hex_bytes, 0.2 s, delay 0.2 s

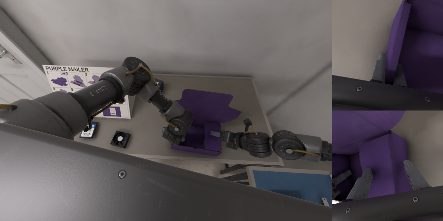R 265 665 246, -34 81 48, 91 42 -6, 62. L 42 727 277, 5 93 36, 99 1 -17, 9. Base. Camera 1551, 0 86 51, 100 0 0

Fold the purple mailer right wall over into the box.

7B47FC8806448007A4707800800800800800800FFF800800800
